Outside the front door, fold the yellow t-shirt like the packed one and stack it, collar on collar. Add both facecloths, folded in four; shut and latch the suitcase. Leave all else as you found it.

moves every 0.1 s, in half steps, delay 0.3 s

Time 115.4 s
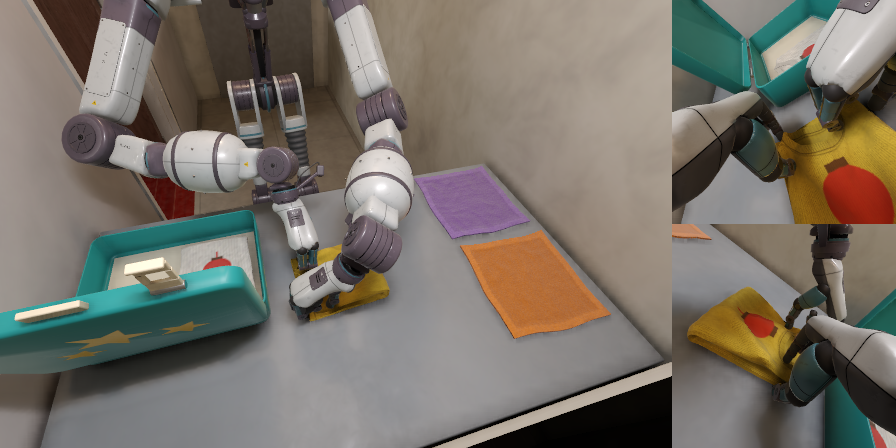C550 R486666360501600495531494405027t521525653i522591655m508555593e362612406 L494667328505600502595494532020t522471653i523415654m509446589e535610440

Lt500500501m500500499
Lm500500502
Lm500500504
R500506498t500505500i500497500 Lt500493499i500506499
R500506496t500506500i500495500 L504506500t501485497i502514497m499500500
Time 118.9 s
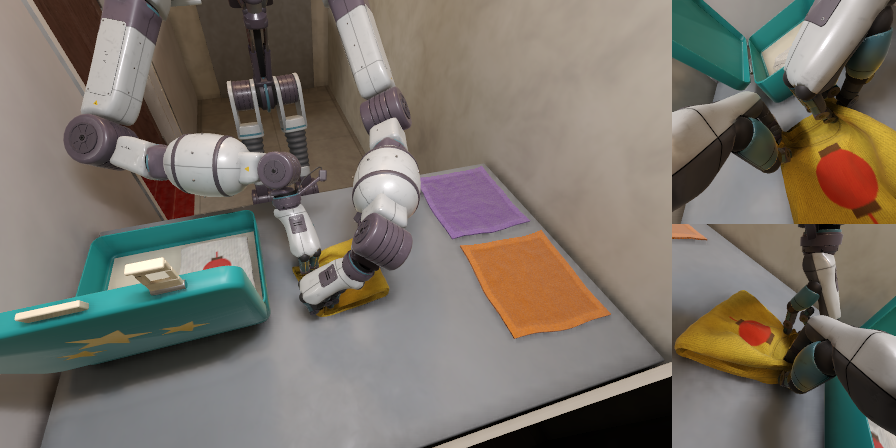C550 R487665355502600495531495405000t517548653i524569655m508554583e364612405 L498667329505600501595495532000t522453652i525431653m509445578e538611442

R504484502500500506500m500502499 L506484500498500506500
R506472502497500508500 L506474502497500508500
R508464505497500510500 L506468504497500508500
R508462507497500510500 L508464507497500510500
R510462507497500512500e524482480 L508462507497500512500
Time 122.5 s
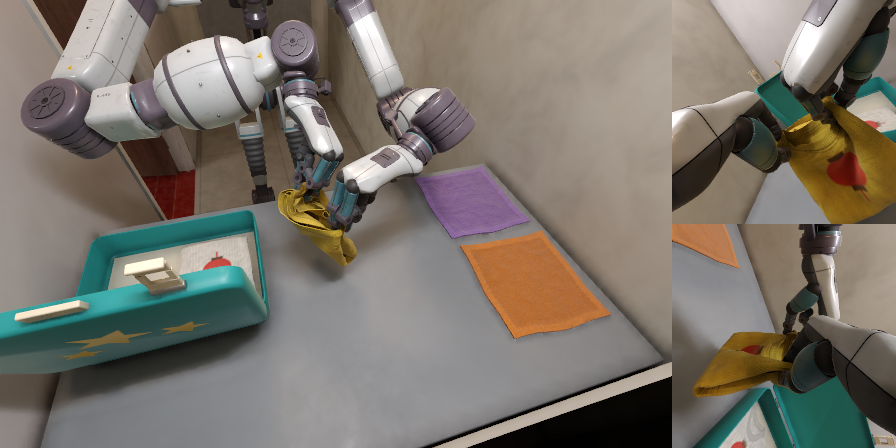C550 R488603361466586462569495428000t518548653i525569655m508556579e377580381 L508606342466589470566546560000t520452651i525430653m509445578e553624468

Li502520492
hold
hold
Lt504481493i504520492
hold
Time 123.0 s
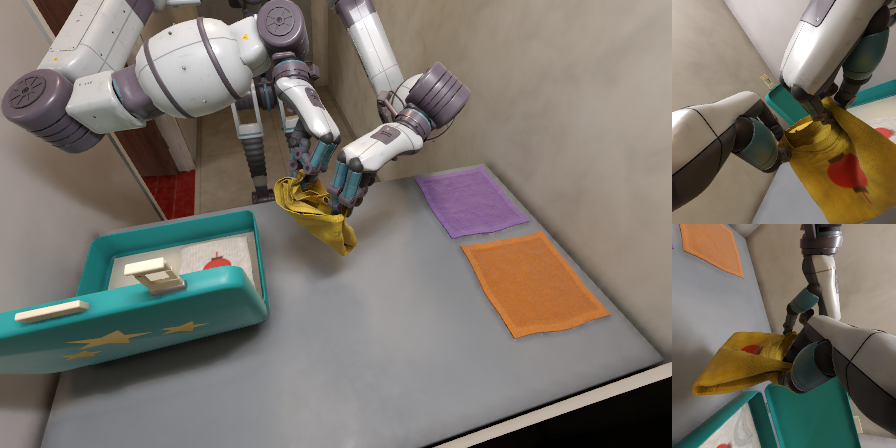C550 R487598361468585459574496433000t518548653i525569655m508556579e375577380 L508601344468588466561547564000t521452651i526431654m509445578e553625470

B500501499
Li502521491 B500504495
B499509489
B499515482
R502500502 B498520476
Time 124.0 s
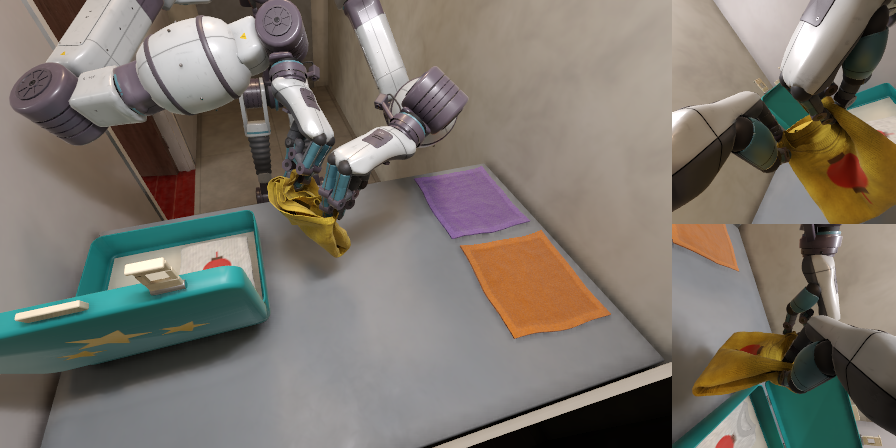C550 R482598362464586462567496426000t518548653i525569655m508556579e372577392 L502601342465588469566547558000t520452651i525431654m509445578e559625463

B498537455
B498537454
B499537454
B499536456
B498534458
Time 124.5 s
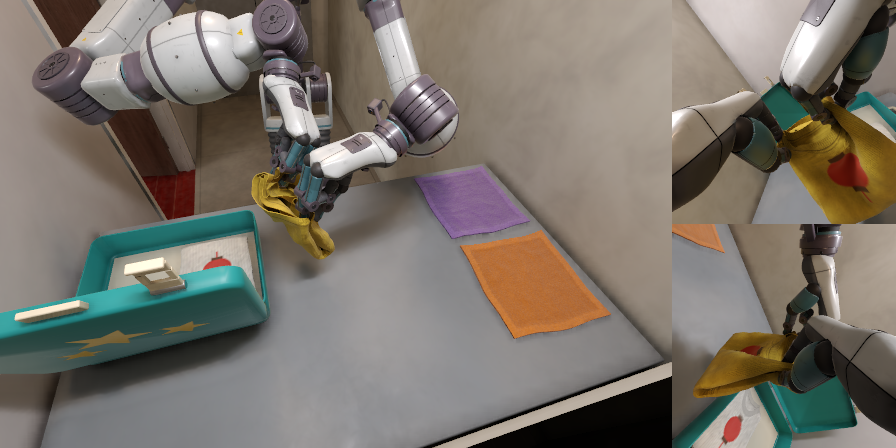C550 R476598364460586468556496417000t517548653i525569655m508556579e371577407 L493601341461588474574547548000t520452651i525431654m509445578e565624454

Lt503480493 B498531461
B498528465
B498524470
B498520476
B499515482
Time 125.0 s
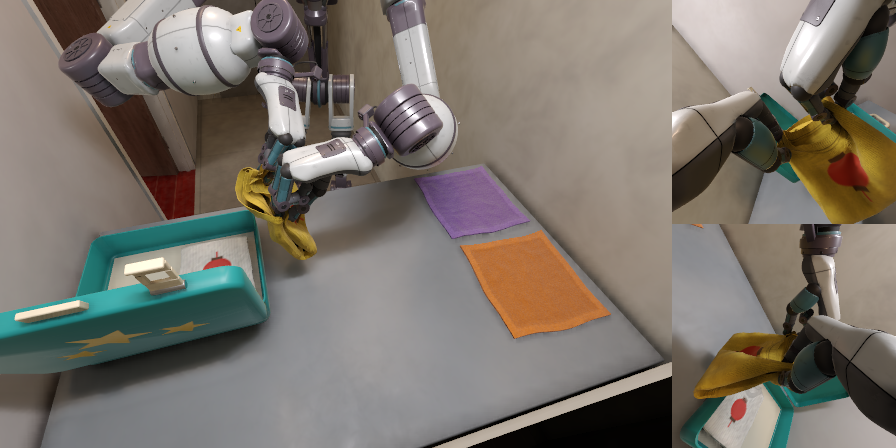C550 R469598366455586475542496409000t517548653i525569655m508556579e373577426 L482601341457588481581547536000t521452652i525431654m509445578e572625441

B500510488
B500505494
hold
hold
hold
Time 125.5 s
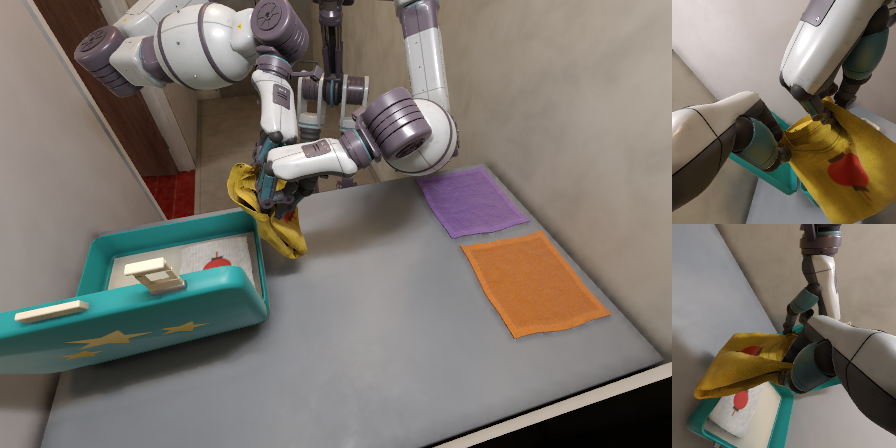C550 R466598368453585479534496406000t517548653i525569655m508556579e375577436 L477601342456588485584547529000t521452652i525430654m509445578e574625433

hold
hold
hold
hold
hold
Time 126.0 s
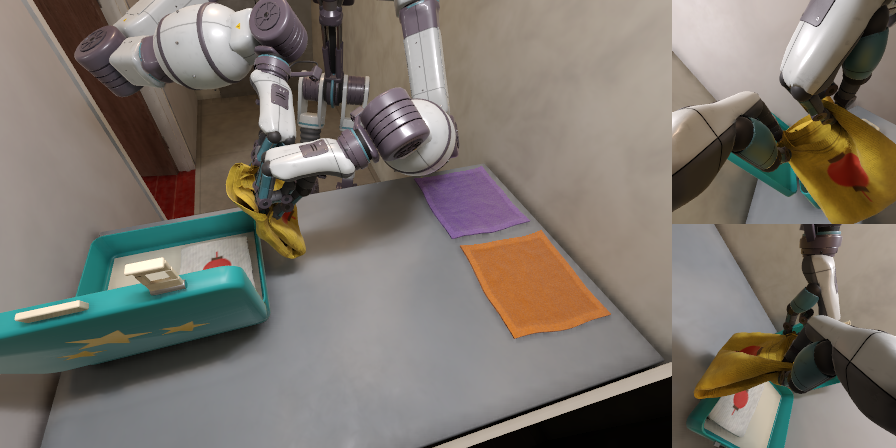C550 R465598368453586479534496406000t517548653i525569655m508556579e375577436 L476601343456588485584547529000t521452652i525430654m509445578e574625434

hold
hold
hold
R492500499500494500500 L498500502500494500500
R484500501500486500500 L496500506500488500500
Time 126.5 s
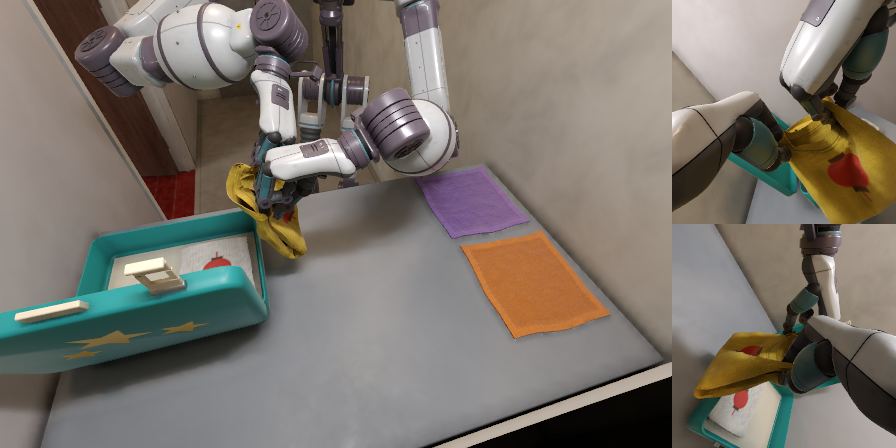C550 R465598368453586479534496406000t517548653i525569655m508556579e375577436 L476601342456588485584547529000t521452652i525430654m509445578e574625434

R478500502500482500500 L493500510500484500500
R478498502500480498500 L493498510500480500500
R476500500500480498500 L493498510500478500500
R474500498500478498500 L493500510500478500500
R472500498500476498500i504474489 L491500511498476500500
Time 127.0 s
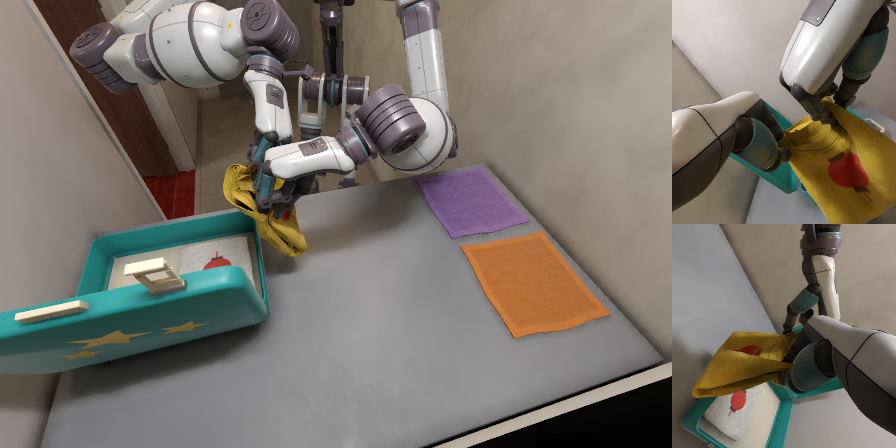C550 R463598368454585475542496409000t517548653i525569655m508556579e370576440 L476601343457588482581547535000t521452652i525430654m509445578e574626436

R468500498500474498500 L487502513498474500500
R466502498500472498500 L487500515500474498500
R464502495500472498500 L487500515500472498500
R464502493502470500500e452470549 L483500517500470498500
R464502493502468498500e454468549 L483502517500468498500e466520524
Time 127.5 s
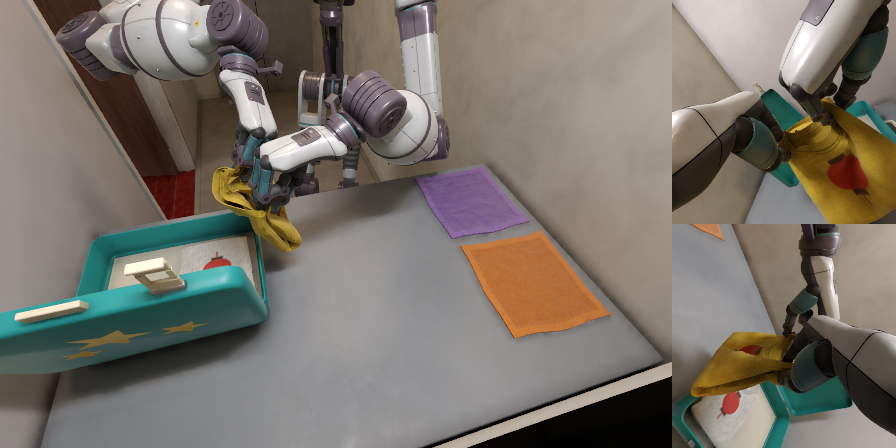C550 R456598367461586466560495420000t519549653i527569656m508556579e358573451 L474601346462588473572547552000t520452652i525431654m509445578e570632442

R462500493502468498500e456470549 L483500517500468498500e481510513
R462502493502468498500e462472547 L481502519500468498500e488506505
R463500489500466498500 L478500520500466500500e484502501
R461500489502466498500 L476502520500466500500e478502496
R459502489502466498500 L474502520500466498500e473498492
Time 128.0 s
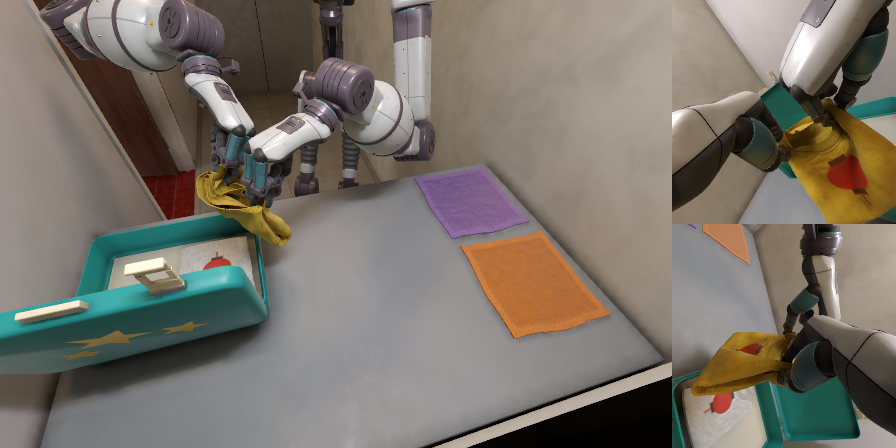C550 R446598365474586456582496443000t519549653i528569656m508556579e344565466 L470601350473589464553545572000t520452652i525431654m509445578e562637448

R461502487502466498500 L472502520500466498500e469494486
R461502487502466498500 L470502520500466498500e465490481
R463506487502466498500 L468506520502466498500e462488477
R465504485502466500500 L469502518502466498500e460482471
R465506485502468500500 L469506518502468498500e462480469
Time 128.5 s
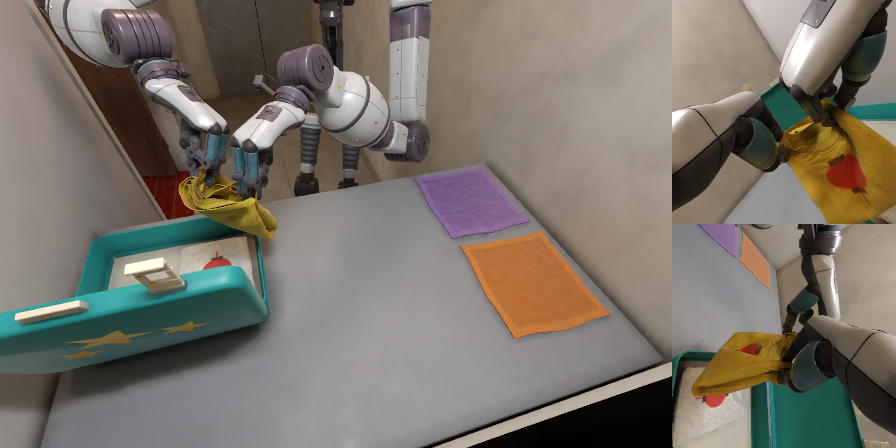C550 R437598362489587451596495471000t519549653i528569656m508556579e338558474 L464601355485589458528545585000t519452652i525431654m509445578e555636446

R469508488502470500500 L471508518500470498500e460480469
R471508490504472500500 L473508516502470498500e451488480
R477508490504472500500 L473506518502474498500
R478508492502474500500 L473506518502476498500
R480516495502478500500 L475514516502478500500
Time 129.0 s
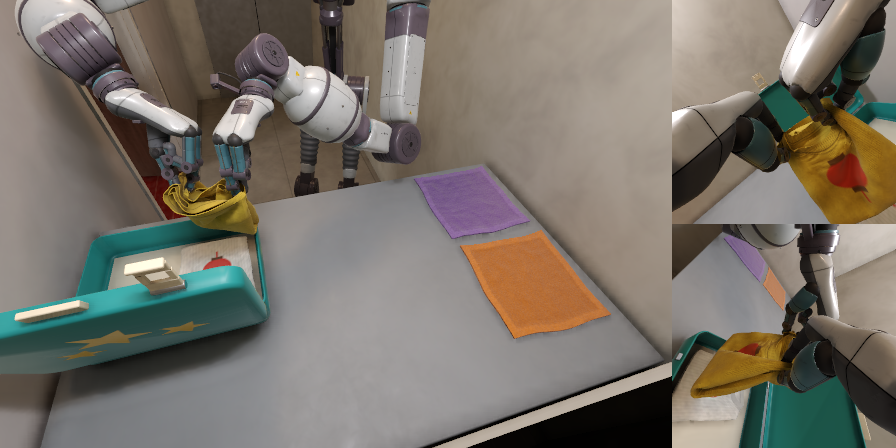C550 R428600359504587451600495500000t519549653i528569656m508556579e338559474 L456603360499590456502544590000t518452652i525431654m509445578e544632439

R482524495502480500500 L479522514502480500500
R486538497502482502500 L481540513502482498500
R488552497502484502500 L483552511502484500500
R490556499502488502500e511516491 L485556511502486500500e484512523
R490550499502490502500e509512493 L489548511500488500500e491508517
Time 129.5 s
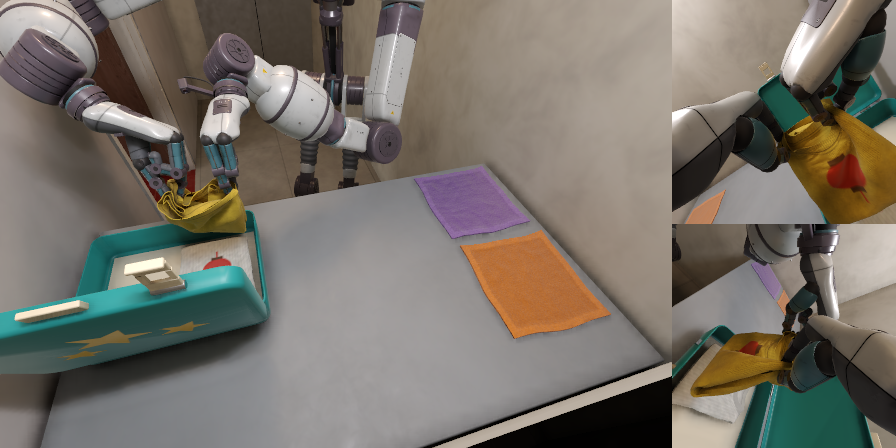C550 R423604357514588455598494520000t519549653i528569656m508556579e340562471 L450606364507591459484542589000t518452652i525432654m509445578e532632442

R494528500 L494528506
R500510500502498500500 L498512502500498500500
R502498500
L500500502
hold
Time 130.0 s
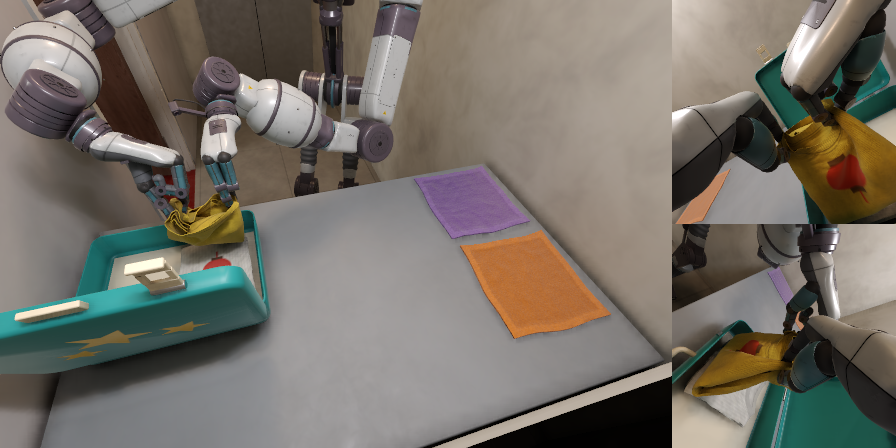C550 R421616357518589458595495530000t519549653i528569656m508556579e342566469 L447619367512591460474541587000t518452652i525432654m509445578e528635447

hold
hold
hold
hold
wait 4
R502508502500498500500 L502508500502500500500
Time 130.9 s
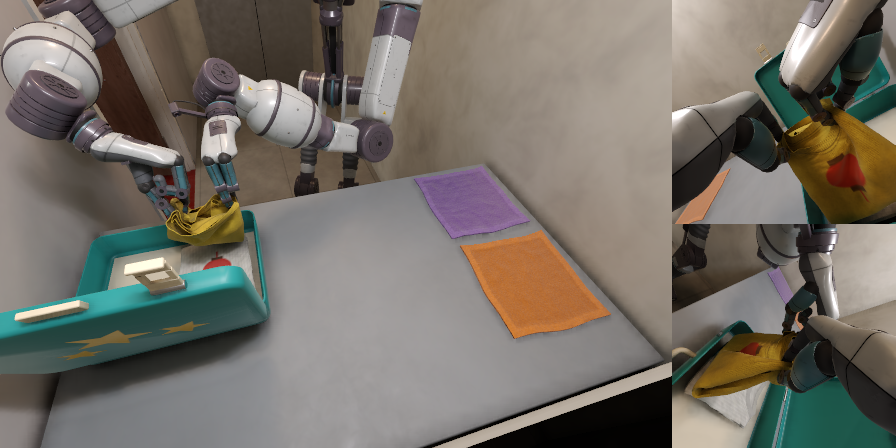C550 R421616357518589458595495530000t519549653i528569656m508556579e342566469 L447619367512591461474541587000t518452652i525432654m509445578e528635447

R504518502 L504516500
R508524501 L508522499502500500500
R508524497502500502500 L508522497502500500500
R507524492 L509524493502500500500
R505526490502500500500 L507524490502500500500
R505526484504500500500 L505524484504500502500
R506522476506500502500 L504524476506500502500
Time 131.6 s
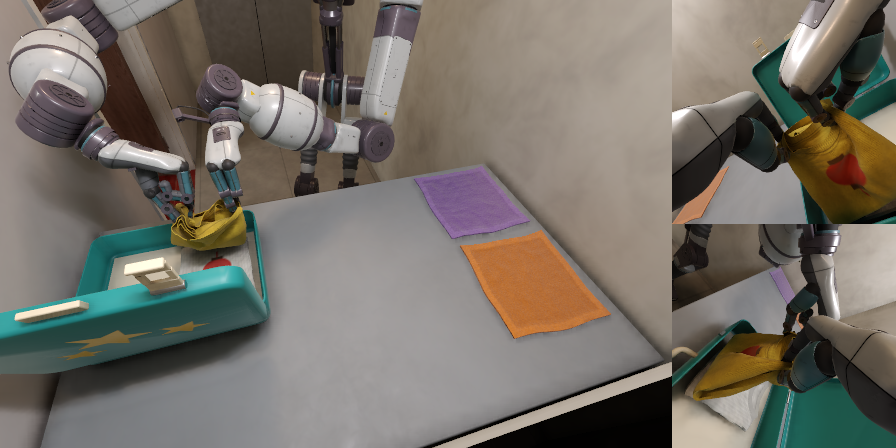C550 R423621357518589459595495531000t519549653i528569656m508556579e344569468 L448624367512592462474539588000t518452652i525432654m509445578e530637449

R504520468506500502500e521502465 L504522468506500502500e505496488
R504522466506500502500e525502464 L505522464506500502500e505494486
R505524464506500502500e529506462 L507524464506500502500
R505526464506500502500e531506460 L504522466508500503500
R502528466508500505500 L504526468508500503500
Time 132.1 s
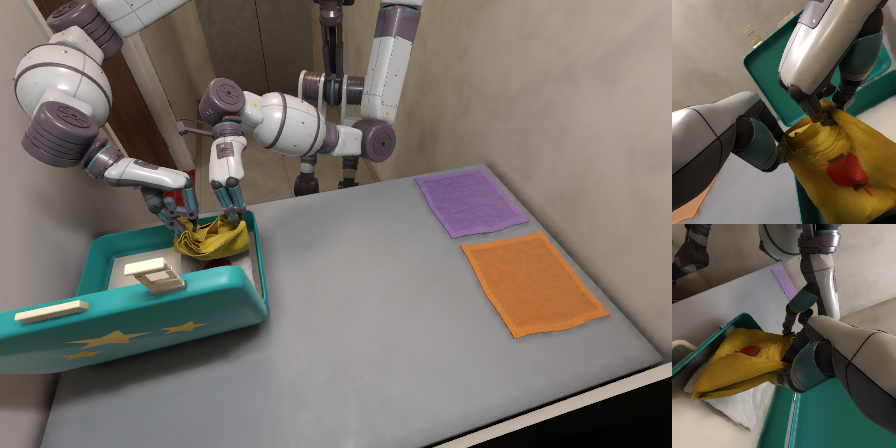C550 R424627351517591463595495531000t519549653i528569656m508556579e349571460 L450630361510594466473535590000t518452652i525432654m509445578e531636448

R502528468508500505500 L502528468508500503500
R504530470508500503500 L502530468508500503500
R502532470508502503500 L502530468508500503500
R502532472508500505500 L502532472508502503500
R502532474508500505500 L502530474508500503500
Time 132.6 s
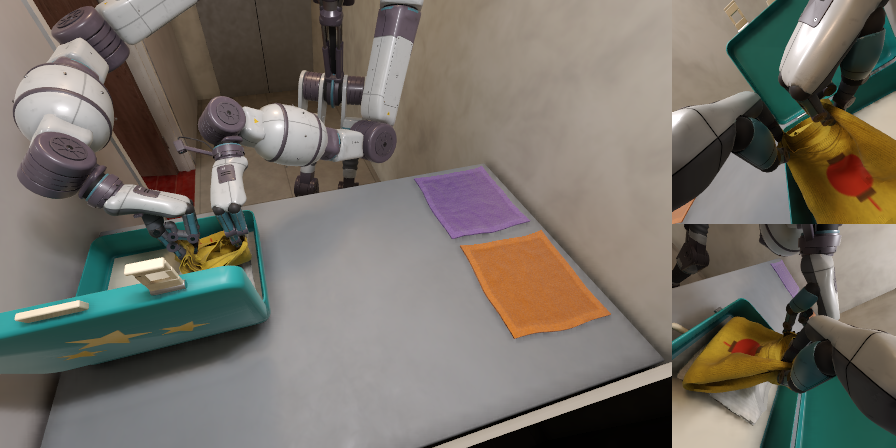C550 R424634343515594469595495531000t519549653i528569656m508556579e356573452 L450637353509596473472529592000t518452652i525432654m509445578e531635446

R502532476508500503500 L502532476508500505500
R500532478508500503500 L500532478508500505500
R499532480508500505500 L501532482508500503500e501496492
R501532482508500505500 L499530484506500502500e503494490
R501530484506500502500 L501528486506500502500e513490483
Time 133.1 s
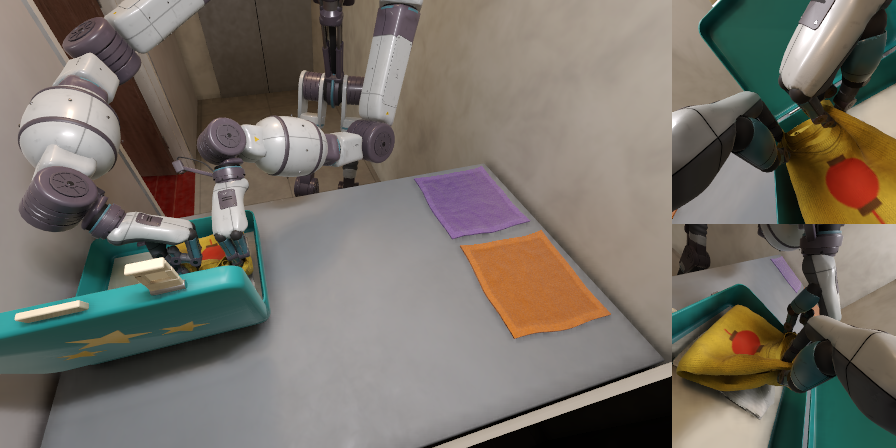C550 R425644335513596477595494530000t519549653i528569656m508556579e369576441 L451646345506598481472520594000t518452652i525432654m509445578e529634445

R501528488506500502500 L503528486506500502500e520486475
R501528490506500504500 L503526488508500503500e515490481
R503526492508500505500 L503526492508500503500e505496492
R500522494506500502500 L500520494506500502500
R500516494504500502500 L500516496504500502500
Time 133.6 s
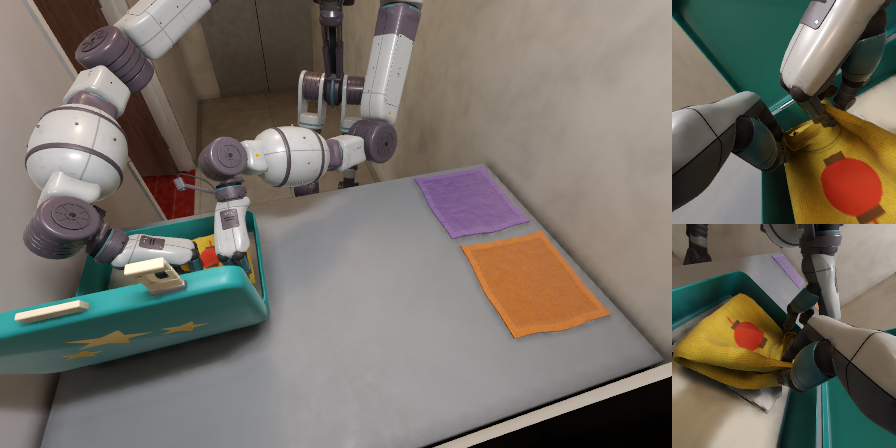C550 R425652332511598483595494530000t519549653i528569656m508556579e378577434 L451655341504599487471513595000t518452652i525432654m509445578e531631440

R500512498 L500510498
L500506500502500500500
hold
hold
hold
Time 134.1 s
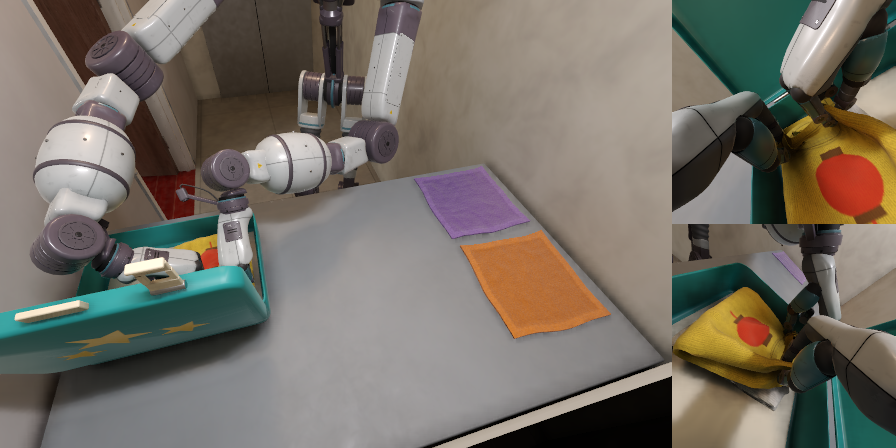C550 R425657330509599488595495530000t519549653i528569656m508556579e383578431 L451659341503600492471509595000t518452652i525432654m509445578e531631440

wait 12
R500500500502500500500
hold
hold
hold
hold
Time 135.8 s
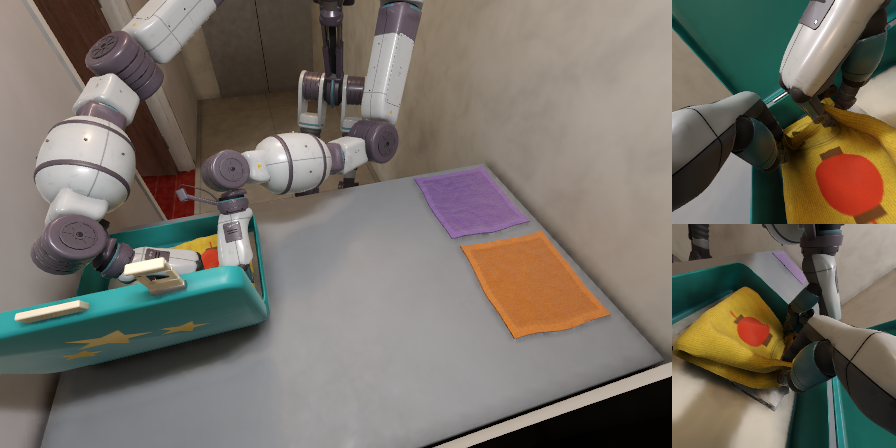C550 R425657330509599488595495530000t519549653i528569656m508556579e383578431 L451659341503600492471508595000t518452652i525432654m509445578e531631440

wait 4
R496502500 L500500496
R494502498t504513494i500485493m500499503 L500500494t505489496i502510496m500500502
R494502498t502492499i496506498m500498509 L502500494t504507500i499493500m500501509
R494500498t502478501i495519500m500500510 L502502494t503519501i497483501m500500509
R492500497t503475501i495523500m500498510 L502500494t503522501i496478501m500501510
R494500498t502479501i497519500m500500503 L500500496t501521501i497482501m500500507
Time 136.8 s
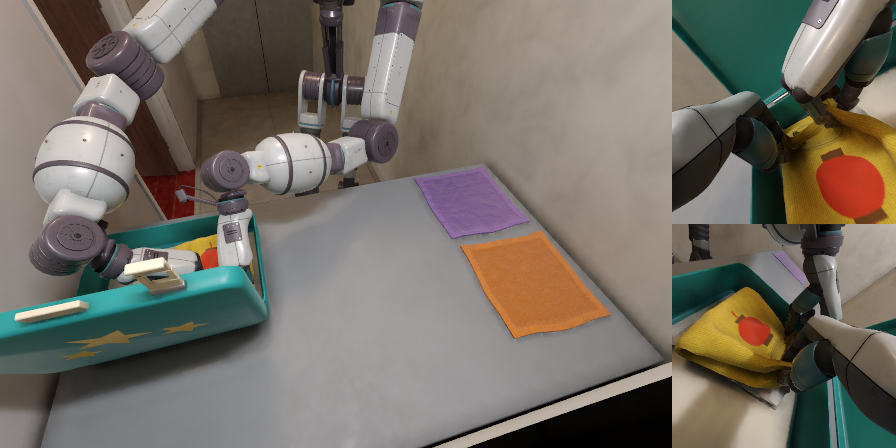C550 R424657330509599488595495530000t519548652i526570655m508555582e383578430 L451659340503600492471508595000t519453652i525431653m509445581e531631440

R494500498t500492500i498507500m500500503 L500500496t501514500i499492500m500501504
R494500498i500501500m500500502 L502500496t501509500i500499500m500500503
R494500498t500502500 L502500494
R494500500 L502502494t500502500
R494500500t500501500 L500502494t500499501
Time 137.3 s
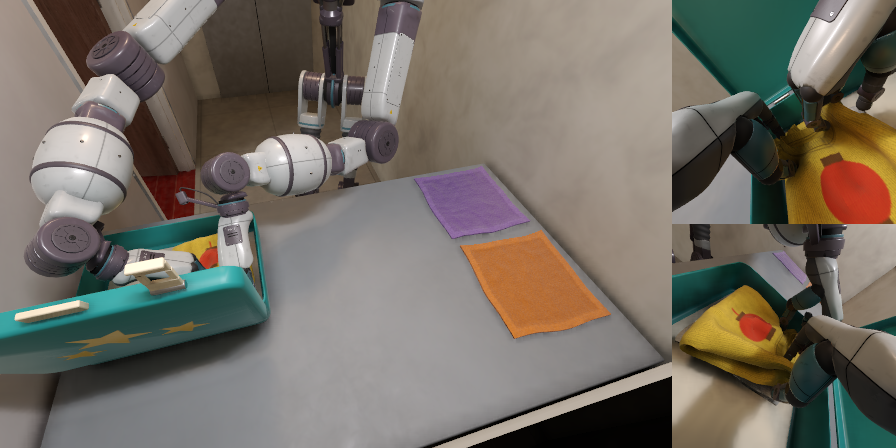C550 R423657330509599488595495530030t522523653i522593655m509554591e384578430 L452659338503600492471508595029t522478653i522410654m509446592e531630439

R494500498 L500500496t500497501
R494500498 L502500496t500496501
R496500498 L502500494t500496500
R498500498 Lt500496500
Lt499496500
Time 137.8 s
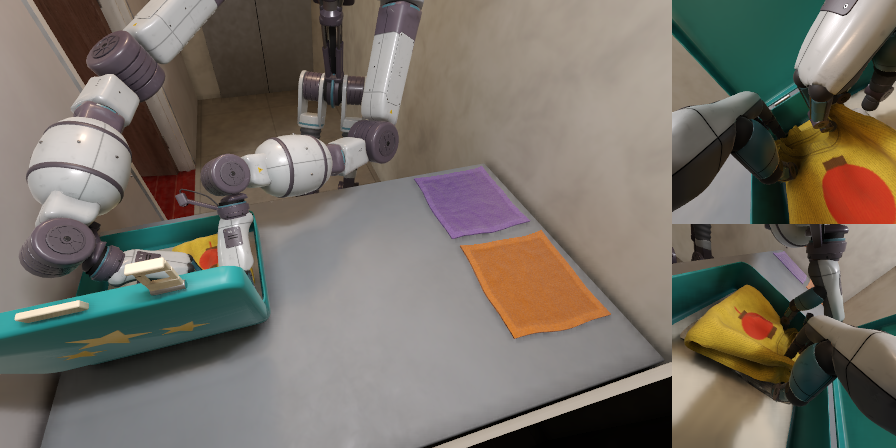C550 R421657329509599488595495530028t522525653i522592655m509554592e384578430 L452659337503600492471508595029t522478653i522411654m509446593e531630438

Lt499496500
Lt499497500
hold
hold
hold
hold
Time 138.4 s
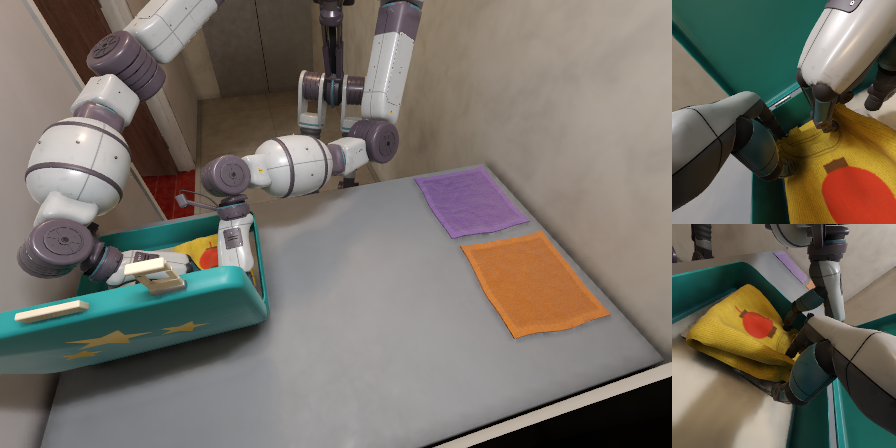C550 R421657329509599488595495530028t522525653i522592655m509554592e385577429 L452659336503600492471508595024t521473654i522411654m509446593e531630438

hold
hold
hold
hold
Lt500500499
hold
hold
hold
Lt500501500
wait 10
R498498500498500502500
R498498500498500504500
R496496500498500506500
R496496500497500508500
R492494497497500508500e488486501
R492494497497500508500e488484499
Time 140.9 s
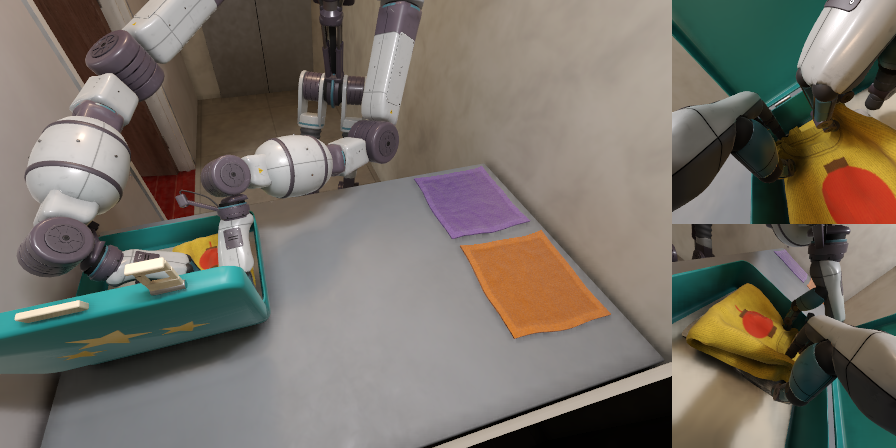C550 R420657329507599487595497530028t522525653i522592655m509554592e383577430 L452659336503600492471508595025t521473653i522411654m509446593e531630438

R490494497497500510500
R488496497497500510500
R484496495497500510500
R484494495495500510500
R484496495495500512500
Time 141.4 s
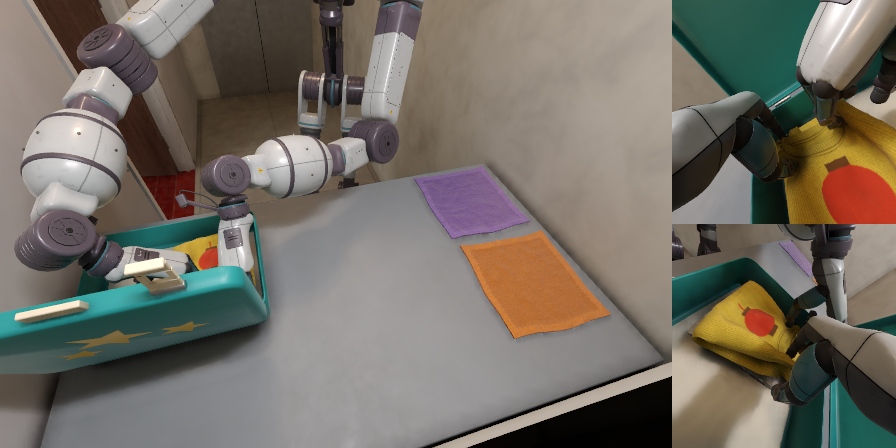C550 R418655328499599485595506530028t522525653i522592655m509554592e380574430 L452659336503600492471508595025t521473653i522411654m509446593e531630438

R480496495497500510500
R480498493497500508500i500499500 Lt500500501
R480498493497500508500
R482498493497500508500
R484498495498500506500i500498500
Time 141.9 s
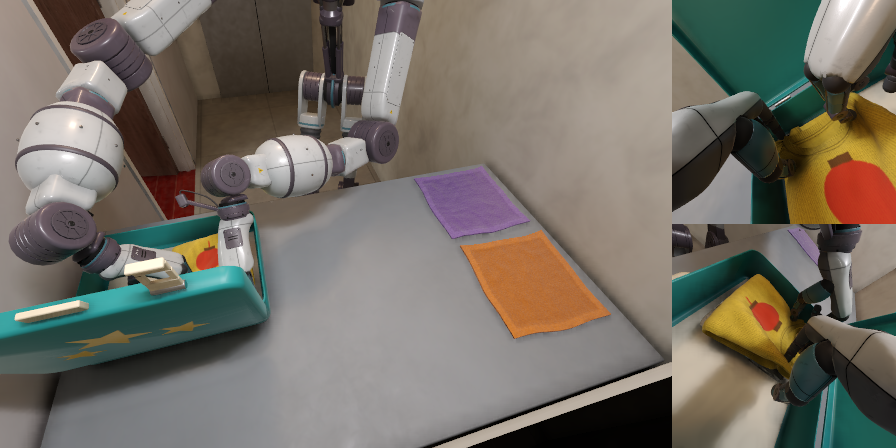C550 R413654326490598481594515529028t522525653i522592655m509554592e379571431 L452659336503600492471508595025t521473653i522411654m509446593e531630438

R490500497500500504500i500498499
hold
Ri500497499
Ri499498500
hold
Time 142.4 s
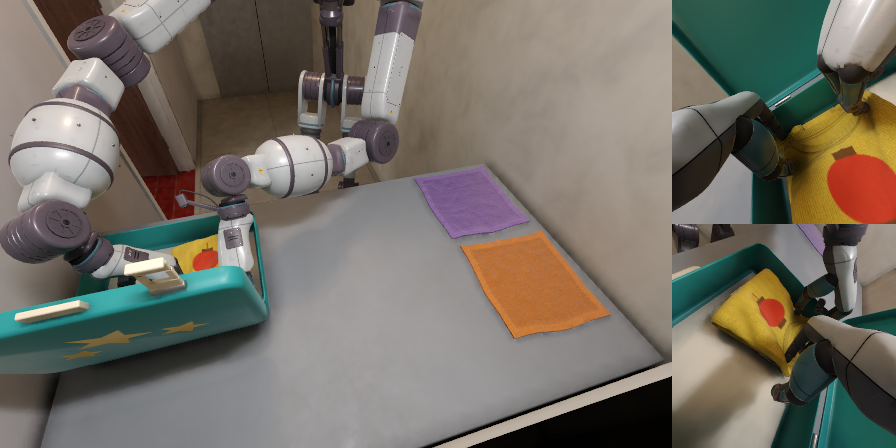C550 R409654325485597480593520529027t522525653i522592655m509554592e379570430 L452659337503600492471508595024t521473654i522411654m509446593e531630438

hold
hold
hold
Lt500501499
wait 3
Lt500498500i500502500m500500499
Lt500495500i500505500m500500497
Lt501491499i501508499m500501496
Lt500493499i501507499m500501496
Lm500500496
Lt499500500i500501500m500500496
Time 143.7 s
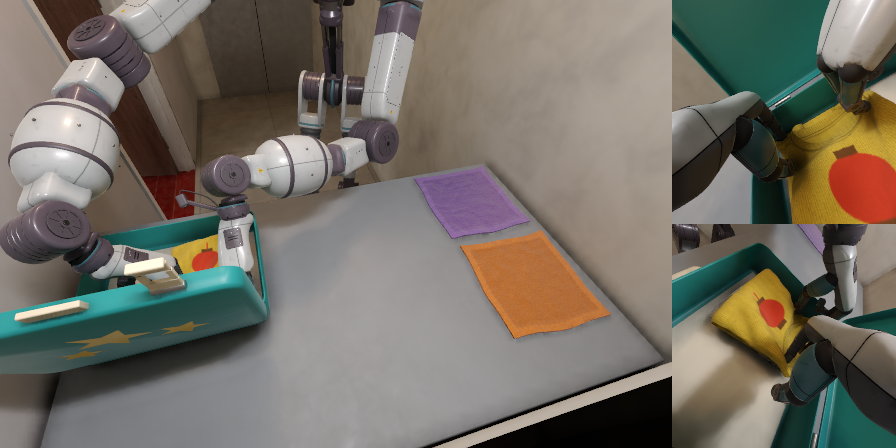C550 R409654325485597480593521529027t522525653i522591655m509554592e379570430 L452659336503600492471508595021t522471653i522413655m509446591e531630438

Li500499501m500500496
Lt500502501m500499497
Li500499501m500499500
Lm500499502
Lt500500501m500500503
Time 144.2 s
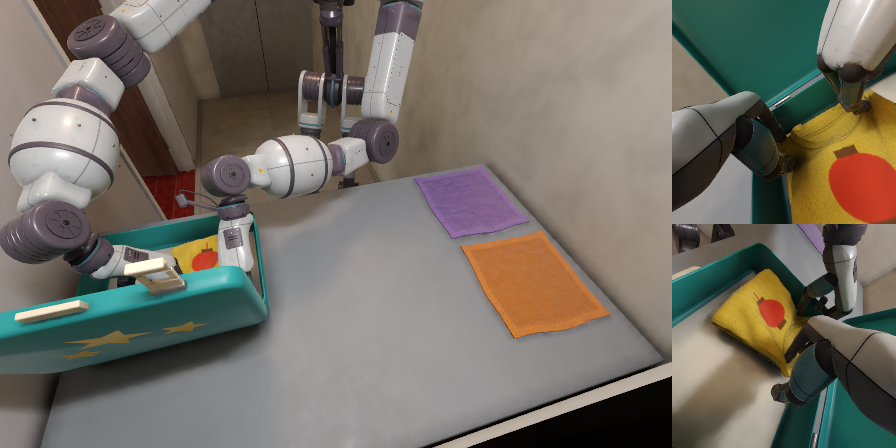C550 R409654325485597480593521529027t522525653i522591655m509554592e379570430 L452659336503600492471508595014t522466652i523418654m509446585e531630438

Ri500499500 Lm500500503
Lt500499500m500500503
Li500501500
Ri499500500 Lm499500502
Lm499500502
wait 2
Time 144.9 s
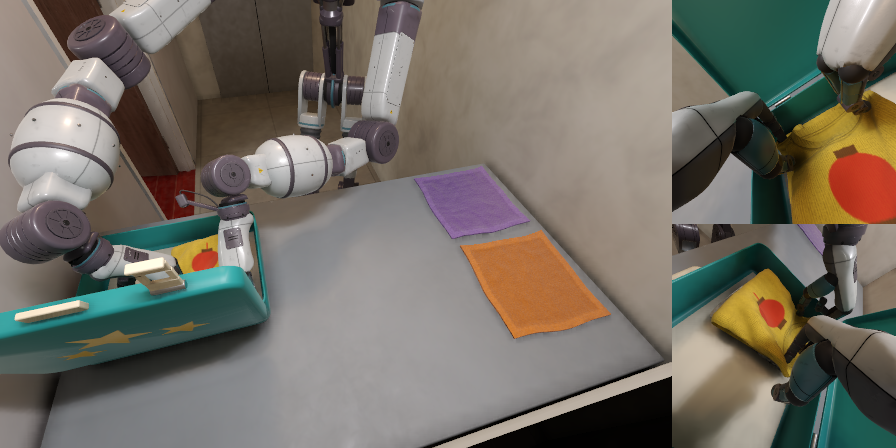C550 R409654325485597480593521529027t522525653i522591655m509554592e379570430 L452659336503600492471508595014t522466653i523417655m508446590e531630438

Lm500500501
hold
hold
hold
hold
hold
hold
hold
Ri500499499
hold
hold
hold
hold
hold
Lm500500501
Ri499499501
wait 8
Ri500499499
hold
hold
hold
hold
hold
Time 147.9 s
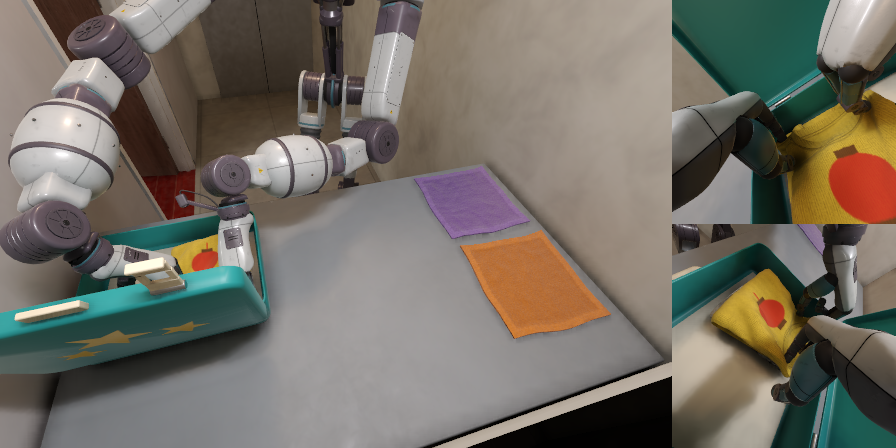C550 R409654325485597480593521529027t522525653i522591654m509554593e379570430 L452659336503600492471508595014t522466653i523417655m508446592e531630438

hold
Ri499500500
R500496500 L500496500
R502490500 L500488500
R504482502 L500478502
R506478504 L500472502
R506474504500502500500i500500501 L500470504t499503501i499497500m500500501
R504470504500504500500i500500501 L500466504500502500500t500507501i499493500
R504464506502510498500i500501500e484480505 L502462506502506500500t500507500
R505454508506520494500i500500499e479476509 L505452510506508500500e513490485
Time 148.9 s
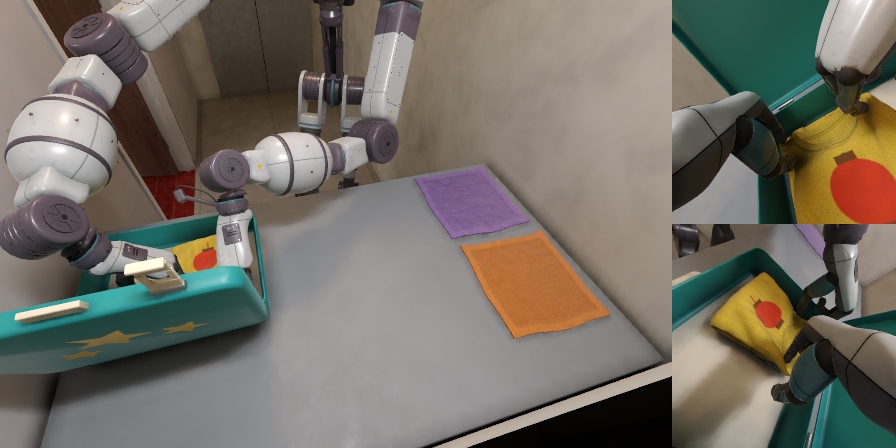C550 R410650326485597480593521529027t522525653i522591654m509554593e377569431 L452655337503600492471508595014t522466653i523418655m508446592e530629437

R505444512508528495500 L509444517508512503500
R503444520510530495500 L512444523508514503500
R502444524511532493500 L516450521508514503500
R502454526509532493500 L521464518508516501500
R510470531507532490500 L525482514506520500500e541498491
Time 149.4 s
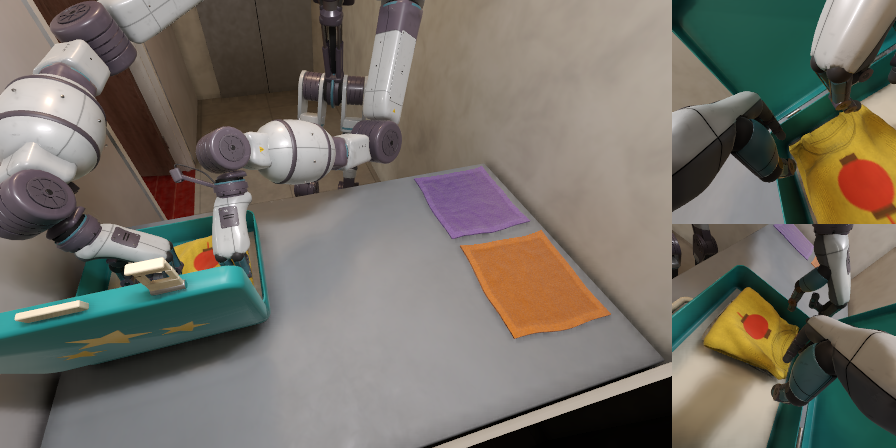C550 R411638328484598487598517514027t522525653i522591654m509554593e370563435 L454642340501600495478505598025t522473653i522411655m508446593e533628435

R521482540505534490500 L527492510504524500500e565494483
R533488549503534490500 L531498508502526500500e584486476
R546490558501534490500e448498556 L535500509502528500500e586484480
R556490562501534488500e452496557 L537500509502530502500e577492494
R563492567501532488500 L537502509502530502500e566498505
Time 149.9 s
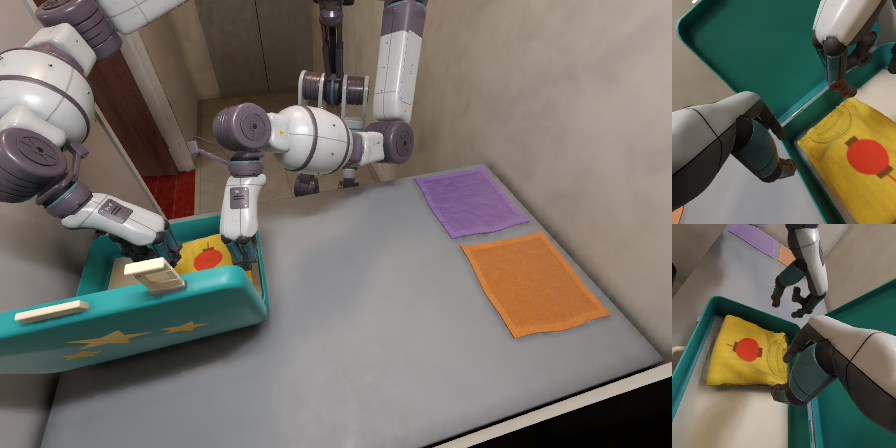C550 R415629338489599498598510484027t522525653i522592654m509554593e358562446 L460635344500600499497501600025t522473653i522411655m508446593e547626431

R563496565501532490500 L539504509502528500500e564498509
R564498561499532490500 L542502507500528500500
R562502557501528492500 L544502505502526502500
R562508555500526496500 L546506505502526502500
R563508549500524498500 L546504503500526500500
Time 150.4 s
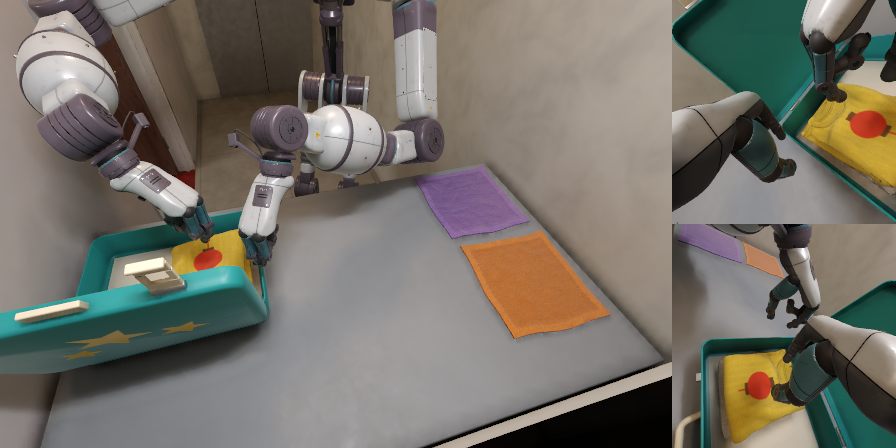C550 R430626354497600500589503454027t522525653i522592654m509554593e347560459 L470635347500600500523500597025t522473653i522411655m508446593e566624431

R561514549500524498500 L546504501502524500500
R561516547500522498500 L546506499502522500500
R559518544500520500500 L546506499502522502500
R557520542500520500500 L544506499500522502500
R557520538500520500500e513524491 L544506497500520500500
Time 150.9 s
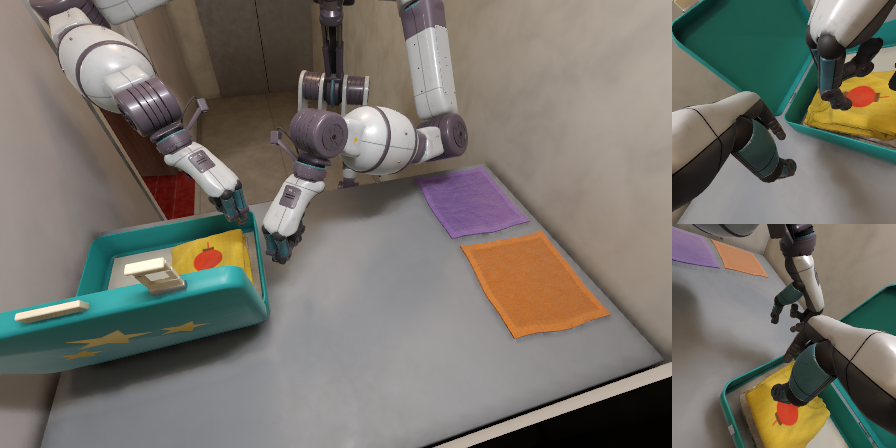C550 R447629368500600500576500435027t522525653i522592654m509554593e345563462 L482636348500600500546500589025t522473653i522411655m508446593e581622434

R546518531500514500500 L534506499502514500500
R523506514500506500500 L518502499
R504502502 L504500500500502500500
R498500500
hold
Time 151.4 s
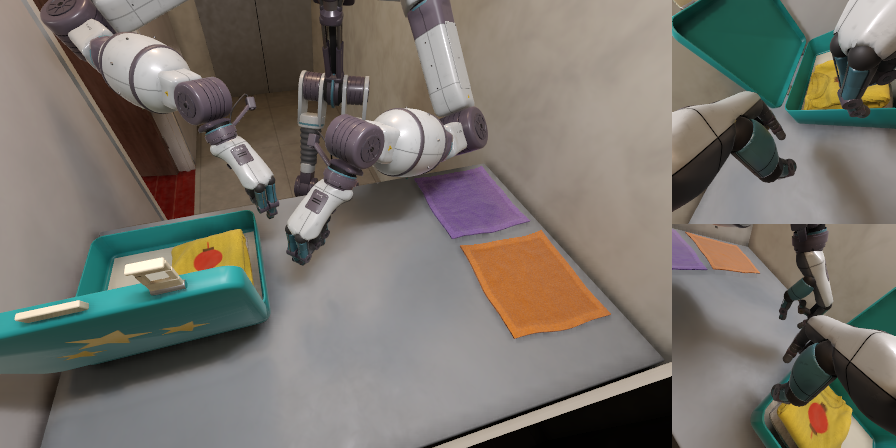C550 R461633378500600500565500424027t522525653i522592654m509554593e348568461 L492637348500600500560500580025t522473653i522411655m508446593e591620436

hold
hold
Le483514507
L498500500e460534519
Le446544526
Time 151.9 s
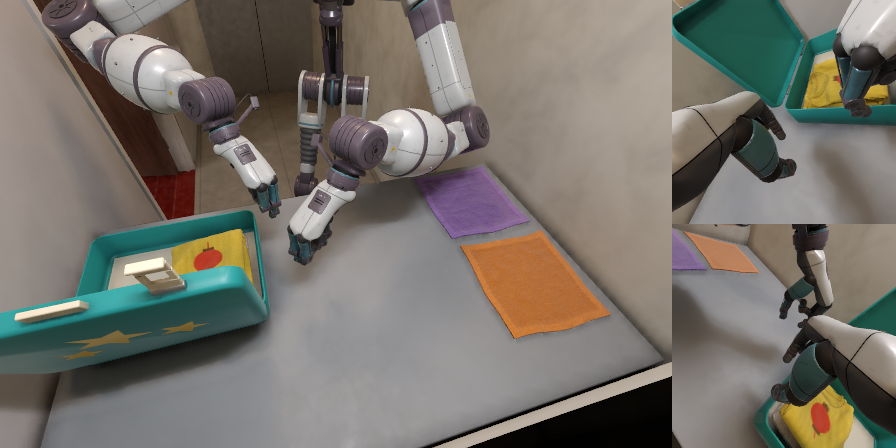C550 R461633378500600500564500423027t522525653i522592654m509554593e348568460 L492637348500600500560500580025t522473653i522411655m508446593e592620436

Le440544528
L498498500e438540528
Le434536527
Le432534527
Le432532527
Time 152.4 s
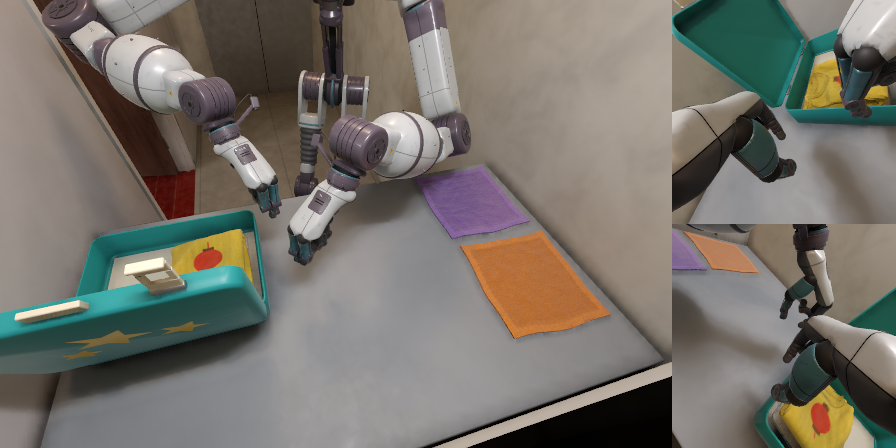C550 R461633378500600500564500423027t522525653i522592654m509554593e348568460 L492637348500600500560500580025t522473653i522411655m508446593e578630443

Le436526523
hold
hold
hold
hold
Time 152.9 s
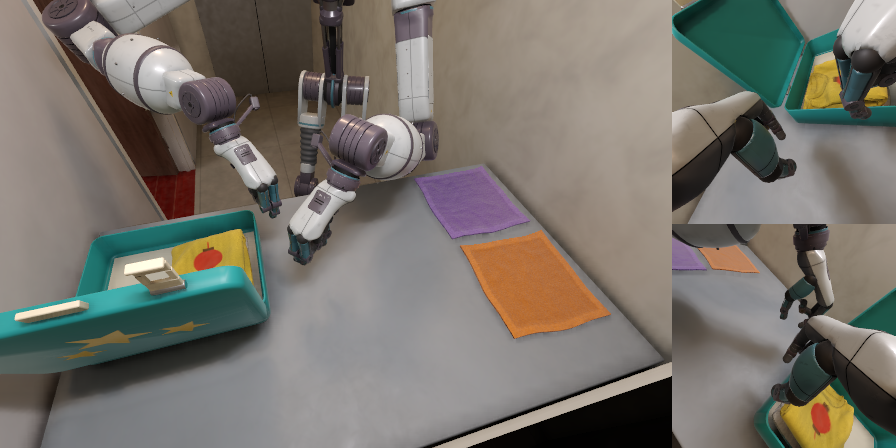C550 R461634378500600500564500423027t522525653i522592654m509554593e348568460 L492637348500600500560500580025t522473653i522411655m508446593e564637449

Re502516506
Re507538513
Re509550517
Re511552519
Re515552519
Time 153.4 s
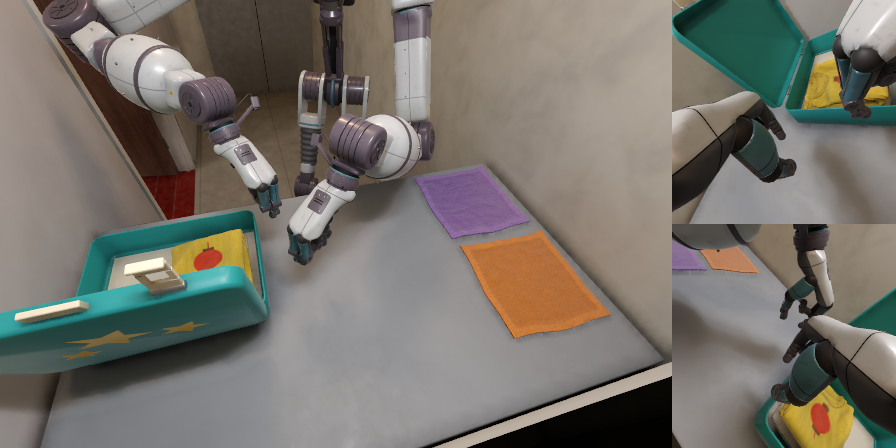C550 R461633378500600500564500423027t522525653i522592654m509554593e349570461 L493637348500600500560500580025t522473653i522411655m508446593e563637449

R502500500e517552519 Le494500502
Re517554517
Re519556517
Re523554518
Re525552518
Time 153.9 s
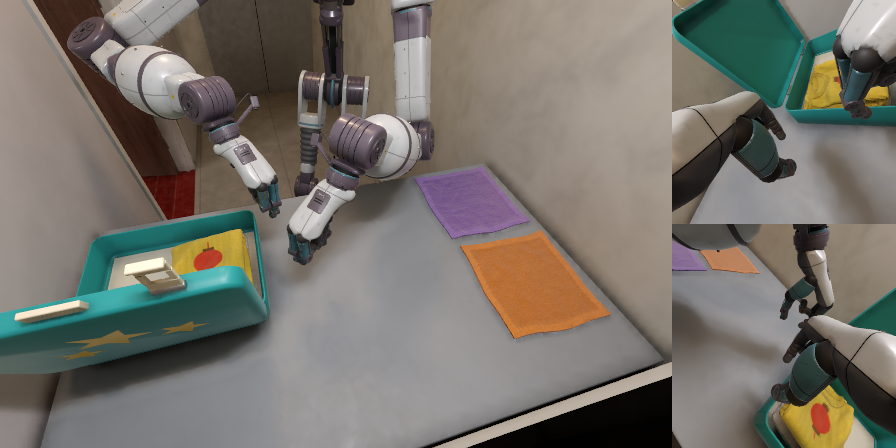C550 R461633378500600500564500423027t522525653i522592654m509554593e353586467 L492637348500600500560500580025t522473653i522411655m508446593e562637449

Re529554518
Re531556518
Re533554516
Re523538512
hold
